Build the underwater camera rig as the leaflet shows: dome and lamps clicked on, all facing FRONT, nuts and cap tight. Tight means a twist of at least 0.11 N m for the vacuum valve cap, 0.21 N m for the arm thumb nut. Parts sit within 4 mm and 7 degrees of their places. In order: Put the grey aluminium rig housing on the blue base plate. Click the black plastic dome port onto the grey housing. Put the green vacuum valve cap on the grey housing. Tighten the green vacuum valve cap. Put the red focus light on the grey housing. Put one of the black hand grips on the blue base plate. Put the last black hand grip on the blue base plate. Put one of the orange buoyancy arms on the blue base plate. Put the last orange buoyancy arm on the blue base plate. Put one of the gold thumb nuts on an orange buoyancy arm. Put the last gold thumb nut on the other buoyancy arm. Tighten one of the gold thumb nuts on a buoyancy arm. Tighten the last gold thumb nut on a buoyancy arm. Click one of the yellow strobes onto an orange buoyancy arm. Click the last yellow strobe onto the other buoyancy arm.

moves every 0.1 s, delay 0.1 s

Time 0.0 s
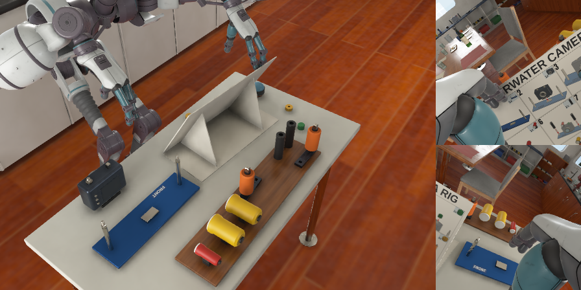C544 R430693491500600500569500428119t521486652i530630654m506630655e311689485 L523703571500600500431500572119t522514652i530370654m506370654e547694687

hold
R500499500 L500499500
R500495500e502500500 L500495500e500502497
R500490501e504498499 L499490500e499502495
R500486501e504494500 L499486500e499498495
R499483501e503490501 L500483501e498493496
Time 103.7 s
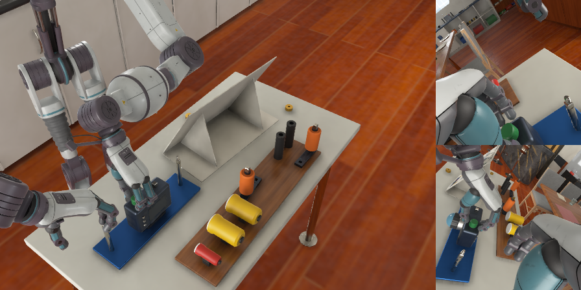C544 R426701390501600500584500554077t522509653i534607655m509606655e317659437 L445731438499600500423500564033t521469653i534416655m509416654e472698559

hold
L499501500500501499500t500497500i500503500m500502500
L499502500500502499500t500495500i500505500m500504500
L500501500500502500500
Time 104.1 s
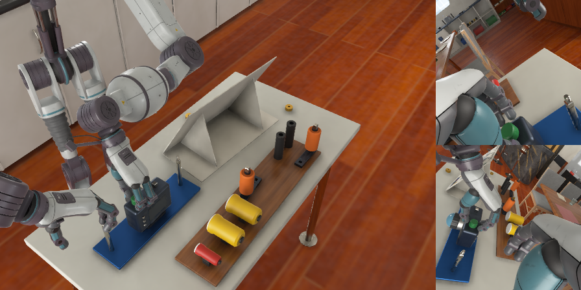C544 R426701390501600499584500554077t522509653i534607655m509606655e317659437 L445731438501600500424500565031t521468653i534417655m509416654e472698559

L501500500500502500500t500496500i500505500m500504500
L501500500500503500500t500497500i500504500m500504500
L500500500500504500500t500501500i499500500m500499500
L500500500500512500500t501492498i499503499m500502499
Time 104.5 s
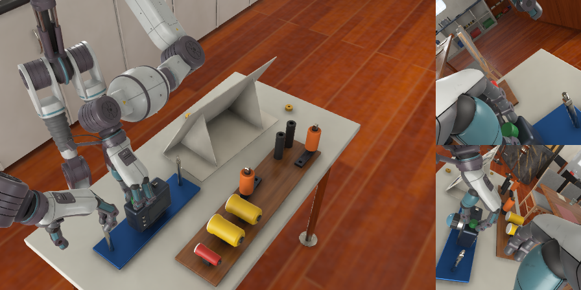C544 R426701390501600499584500554077t522509653i534607655m509606655e317659437 L445731438501600500426500568022t522464653i534423655m509421654e473698559

L500500500500522500500t502481494i499508497m500507497e522491513
L501500500500536501500t503470489i498514495m499514494
L502500500500546501500t503466486i498516494m499515493
L502499499500551501500t502468487i498513495m500514494e538472519
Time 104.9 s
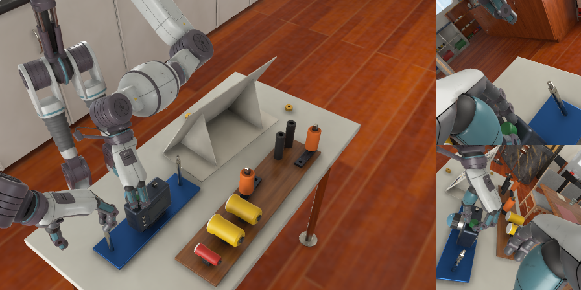C544 R426702390501600500584500554077t522509653i534607655m509606655e317660437 L445731438501600501455500589015t525460652i533426653m508424653e480695563

L501499499500551501500t499469488i498514495
L500499499500548502500t494471489m501510496
L498499499500545502500t488475490i498515495m500507497
L497498500500543502500t483481493i499512497m501502499
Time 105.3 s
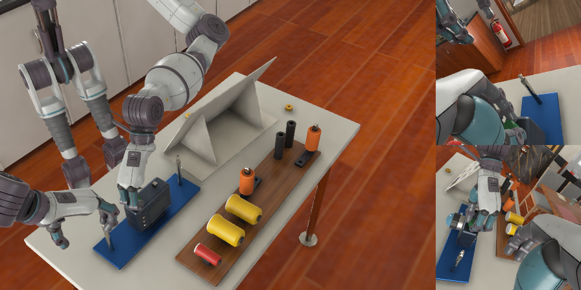C544 R427701390501600499584500554077t522509653i534607655m509606655e317660437 L446732438502600501514499599010t536457651i533423654m508429652e493683568

L496498500500542502500t479486495i499510497m501497501e508475483
L496498500500542502500t478492497i498508498m502494502e502478477
L496498499501543502500t477499499i499506498m502490503
L496498500501545501500t482504502i499506499m502491503
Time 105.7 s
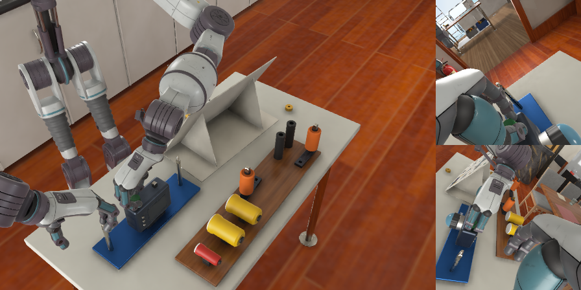C544 R427701390501600499584500554077t522509653i534607655m509606655e317660437 L446732438501600499570500571004t542452650i533420655m507434650e497674563

L496499500502548501500t488502500i500505499m501492502
L496500501502551500500t501494498i499507498m501496501
L498499500502553500500t505488496i499504499m500504498e471476446
L499499499501554499500t505484495i499503499m500507497
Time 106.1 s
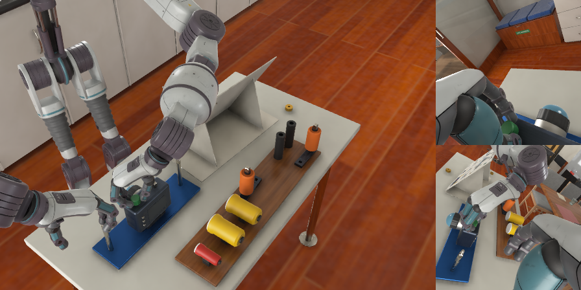C544 R426702390501600499584500554077t522509653i534607655m509606655e317660437 L446731438500600499598500522017t526461653i534423654m508424653e490670549

L500498499502550499500t505476491i499507498m499510495
L499499500502540499500t503475491i499511497m499511495
L499498501502528499500i498512496e477484472
L499497502501514498500
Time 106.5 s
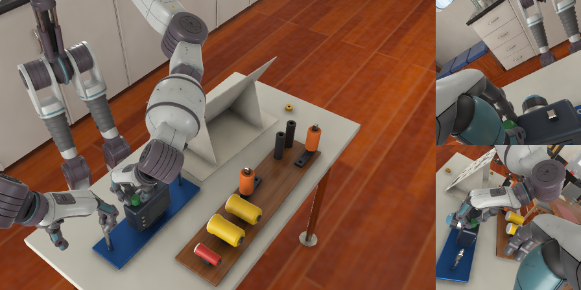C544 R426702390501600500584500554077t522509653i534607655m509606655e317660437 L445732437499600499588501453010t537455651i534423654m508428652e477662530

L500497502501505498500t496483494i498511497m500505498
Lt496486495i499510497m501504498
Lt494489497i499508498m501502499
Lt494492498i499506499m501501499
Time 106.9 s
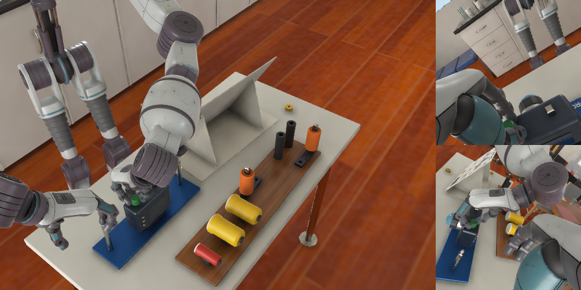C544 R426701390501600500584500554077t522509653i534607655m509606655e317660437 L445732437500600499584500446009t538455651i533423654m508429652e474659526

L500498502t497497499i500502499m500501499
Lt500499500i500500499m499500500
Lt500500499i500500499
Li500499500m500499500
L500499501500493500500t499500499
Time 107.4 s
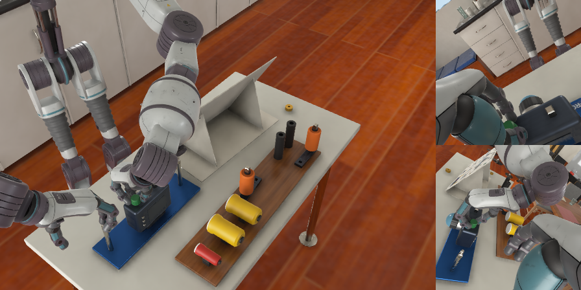C544 R426701390501600499584500554077t522509653i534607655m509606655e317660437 L445731438500600500584500446012t539457651i533422654m507428652e474659526

L500499501500484500500t499502500i500497501m500497500
L501500501500473500500t496507501i500494500m500492500
L501500501500464500500t490511502i500495500m501488501
L501500501500465501500t485511502m502491502e527513534
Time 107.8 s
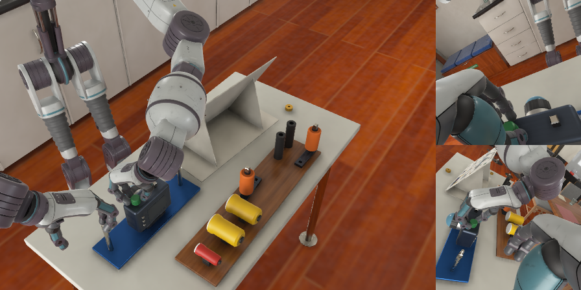C544 R426702390501600500584500554077t522509653i534607655m509606655e317660437 L445731438501600500595499470021t536461651i533417655m507422652e479662531

L501499501499472501500t488506501
L500499500499483501500
L499501500t497500500
hold
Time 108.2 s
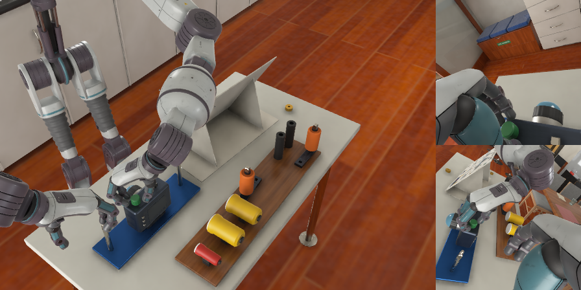C544 R426701390501600499584500554077t522509653i534607655m509606655e317660437 L445731438500600500600500503033t523469653i533416654m509415654e487666542

hold
hold
Lt499498500i500502500m500503500
Lt499496500i500504500m500505500
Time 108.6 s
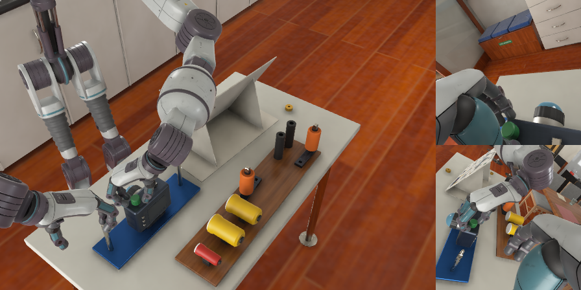C544 R426702390501600500584500554077t522509653i534607655m509606655e317660437 L445731438500600500600500503034t522469653i533416654m509415654e487666543

Lt500496500i500504500m500505500
Lt500496500i500505500m500505500
Lt500496500i500505500m500505500
Li500505500m500505500
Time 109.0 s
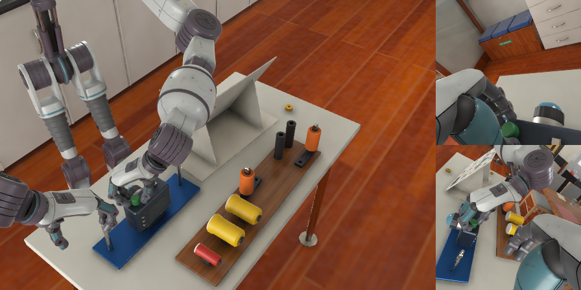C544 R426701390501600499584500554077t522509653i534607655m509606655e317660437 L445731438500600500600500503024t521465653i533421655m509421655e487666543

Lt500502500i500505500m500505500
Lt500497499i500501499m500502499
Lt502482495i499508497m500508496
Lt503467488i498514494m499513493
Lt505461485i497518494m499517492
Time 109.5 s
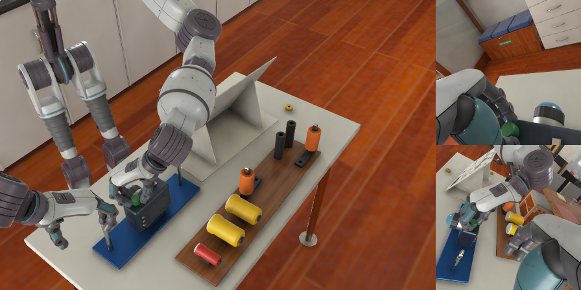C544 R426702390501600500584500554077t522509653i534607655m509606655e317660437 L445731438500600500600500503018t521463653i533425654m509425654e487666543

hold
Lt505465486i497517494
Lt504471490i498514495m498513494
Lt503473490
Lt504469488i498515494m498514493
L499500500500501500500t505465486i497517494m499516493
L499500500500505500500t505463485i497518493m500516492
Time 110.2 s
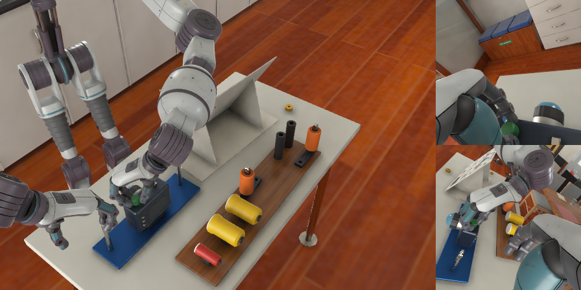C544 R426701390501600499584500554077t522509653i534607655m509606655e317660437 L445731438500600500600500503016t521462653i534425654m508426654e487666543

L499500501500511500500
L499500501500517500500
L499500501500520499500
L499500501500522499500
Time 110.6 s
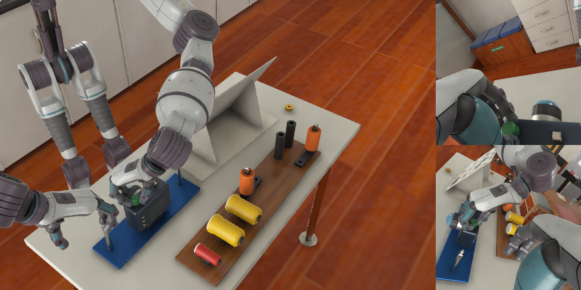C544 R426702390501600499584500554077t522509653i534607655m509606655e317660437 L445731438499600500600500490015t523461653i534424654m509427653e485665539

L500500502501522499500
L500499502501523500500t500464485i496520493m499512494
L500499502501521499500e485488481
L501499502500517499500t496466485i496521492
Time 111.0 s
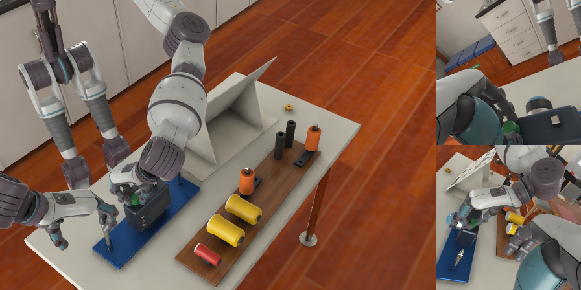C544 R426702390501600500584500554077t522509653i534607655m509606655e317660437 L445731437499600500592500461013t528460653i534423655m508429653e478662531

L501499502500512499500
hold
L501500501t492468486i497523491
hold
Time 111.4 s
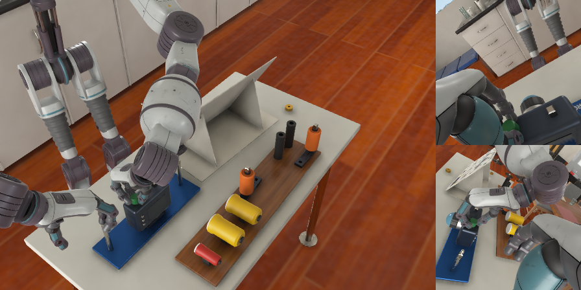C544 R426701390501600500584500554077t522509653i534607655m509606655e317660437 L445731438499600499585500447012t530458652i533422655m507430652e475660527

hold
L500500501t493473489i497519493m500508496
L500500500t496488496i499508497m500504498
Lt500501500i500499500m500499500
hold
Li499499500
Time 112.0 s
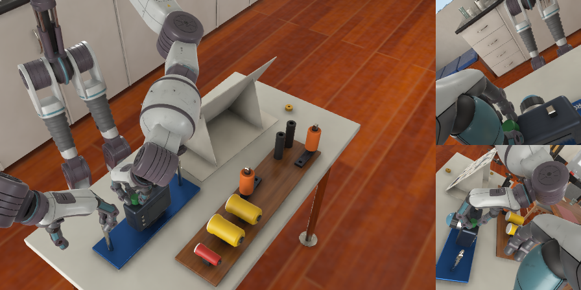C544 R426701390501600499584500554077t522509653i534607655m509606655e317660437 L445731437499600500584500447013t530459652i534422655m507430652e474660527

Lt499500500m500498500
L501496501t499501500i500498500m500497500
L501490503t497506500i500494500m500490501
L503479505t493509500i500493500m501487501
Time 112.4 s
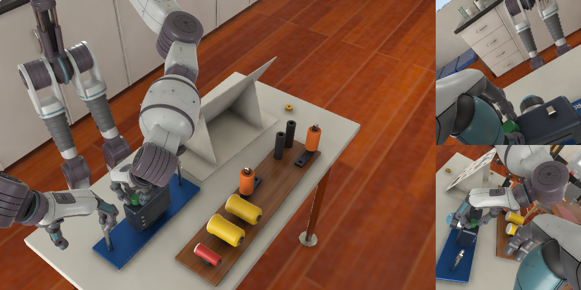C544 R426702390501600500584500554077t522509653i534607655m509606655e317660437 L445731437500600500584500446017t530461653i534421655m507428653e474660526

L505471507500501500500t492508500i500496500m502486501
L508468510t494503501m502494501e519487510
L510470513m501500501e520487512
L509477512
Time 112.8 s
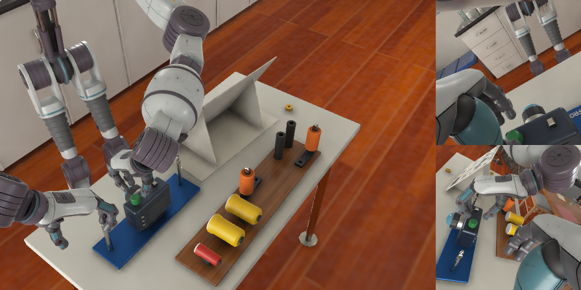C544 R426701390501600499584500554077t522509653i534607655m509606655e317660437 L447720440500600499584499445036t523470653i534415655m509413654e480656530

L506485508
L503495504
L501499501
hold
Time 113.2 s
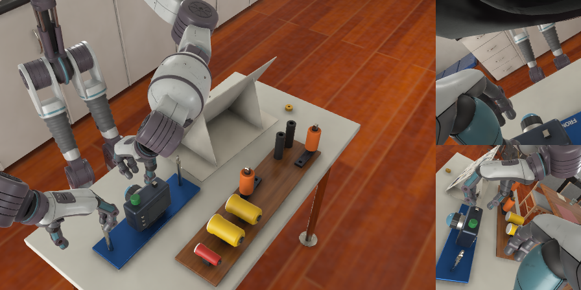C544 R426702390501600500584500554077t522509653i534607655m509606655e317660437 L450714444500600499584500445034t522469654i534415655m509415655e485654533

hold
hold
B504500504
B516501517
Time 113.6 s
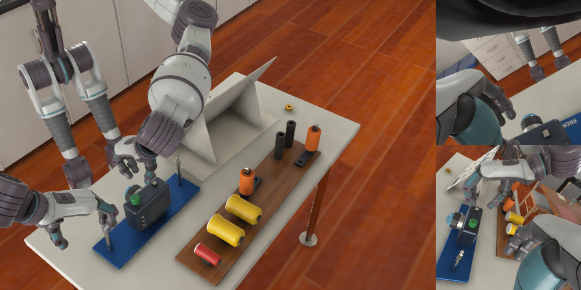C544 R426701390501600499584500554077t522509653i534607655m509606655e317660437 L450713444500600500584500445034t522469654i534415655m509415655e485653533

B532503536
B547505552
B555506560
B555507560
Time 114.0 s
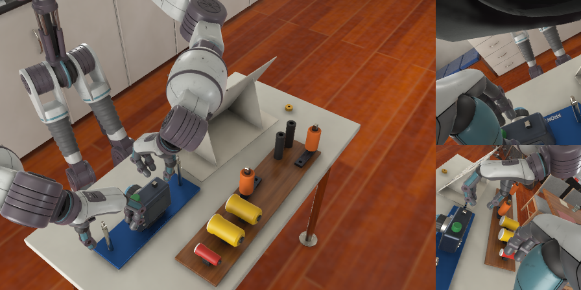C544 R448700389502600499579499561077t522509653i534607655m509606655e336660426 L467712445501600499588499452034t522469654i534415655m509415655e496653536

B548506553
B535504539
B517501520
hold
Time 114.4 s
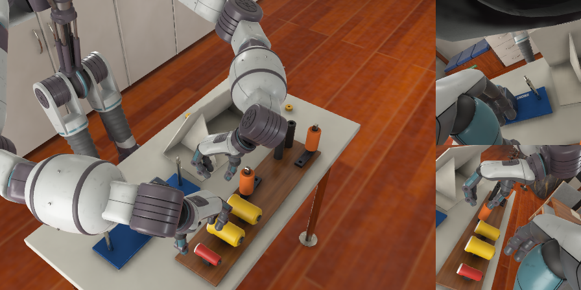C544 R494702390500600500569500573077t522509653i534607655m509606655e376659410 L505714447499600500594501466034t522469654i534415655m509415655e517653543

hold
hold
hold
hold
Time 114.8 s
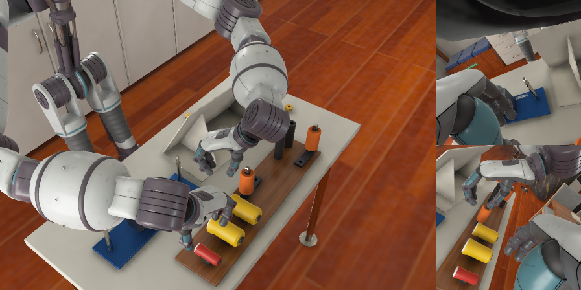C544 R494701391501600500568500573077t522509653i534607655m509606655e377659410 L504713448500600500594500467034t522469654i534415655m509415655e517653543

hold
hold
hold
hold
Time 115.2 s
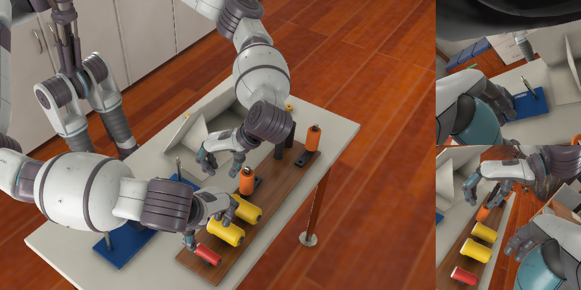C544 R495702391501600500568500573077t522509653i534607655m509606655e378660410 L505714448500600500594500467034t522469654i534415655m509415655e518653544

hold
R501506503502499499500t500503500i500498500m500497500 L506500506
R499513507504498497500t500507500i500494500m500494500 L512500514
R497525515507496494500t500510500i500491500m500491500 L521500527
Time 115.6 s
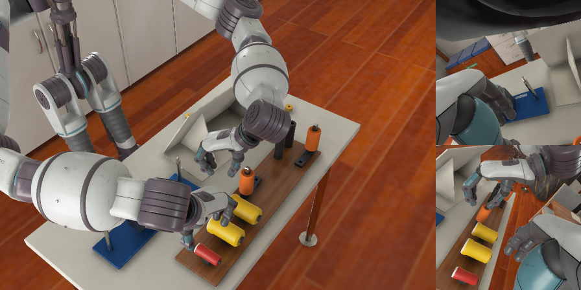C544 R495702391501600500568499573076t522510653i534607655m509606655e377660410 L505713449500600500594500467034t522469654i534415655m509415655e518653544

R495534521510495491500t500511500i500489500m500489500 L528500538
R494543524512494490500t500511500i500489500m500489500 L533499545e521499542
R495546522512494491500i500495500m500495500 L536499547e520496544
R497548517509495493500t500502500i500495500m500496500 L537499547e518496543
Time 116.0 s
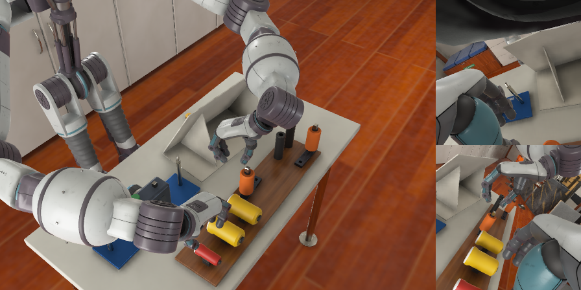C544 R494714399512598513562482576052t522522653i534595655m509594655e373670414 L515713463500600500594499467034t522469654i534415655m509415655e525654557

R498547510506497496500t500502500 L537500547e515497542
R499545505503499498500t500504499i499495499m500496499 L536501548e513497541
R500539501t499500500i500499500m500499500 L536499547e511495540
R500528500t499500500 L533500545e511488537
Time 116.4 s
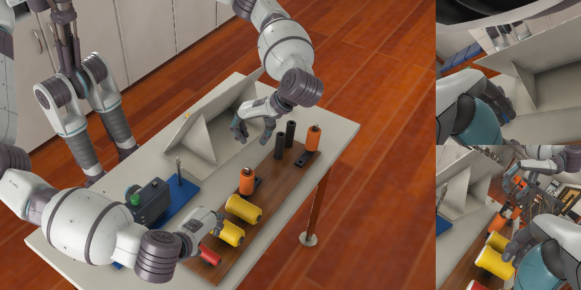C544 R493733404518596524557470577043t522526653i534589655m509590654e375680419 L530713482500600499594499467034t522469654i534415655m509415655e531653575

R499518501 L530501541e511483533
R499508500 L523500530e508486524
L514500519e504493514
L506501508
